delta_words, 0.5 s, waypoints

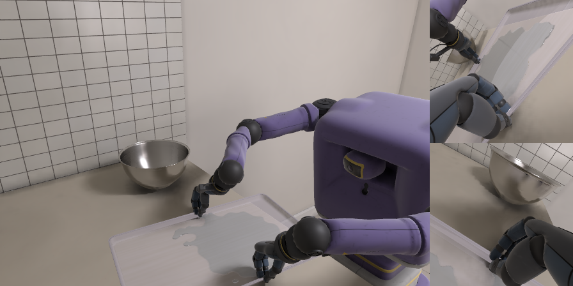R -52 579 849, -20 97 -12, -45 1 89, 0, tips 18 29 104, 26 41 105, 7 41 105. L 117 576 581, -22 97 -10, 45 1 -89, 0, tips 17 -34 105, 26 -46 105, 7 -46 105. Camera 597, 0 38 93, 100 1 0

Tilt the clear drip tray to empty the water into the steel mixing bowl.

R right 1 up 1 near 3 tipleft 1t504530483i500480485m500489494 L right 1 up 1 tipnear 1 tipleft 1 open 1t505467479i500522486m500511494
